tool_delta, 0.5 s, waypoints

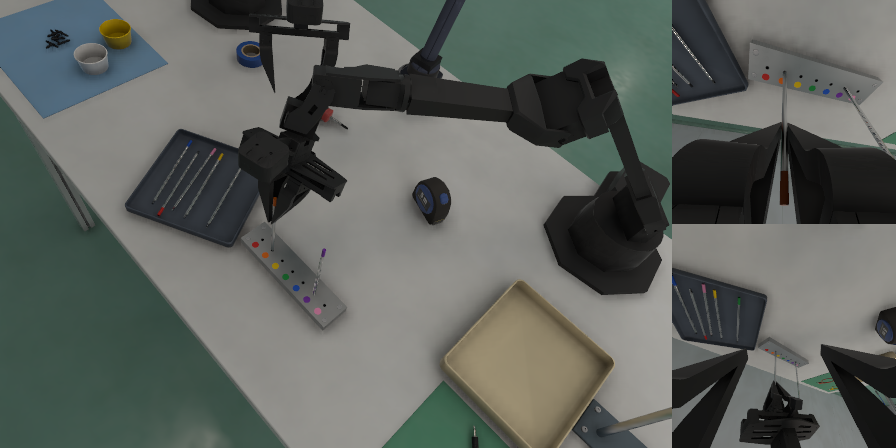R 11 549 602, 3 84 -54, 100 0 6, 66. L -10 594 381, -25 87 -41, 83 -3 -56, 4. Camera 713, 11 84 53, 99 -14 0

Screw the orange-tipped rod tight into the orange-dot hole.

R500500500 L501498500545499580496
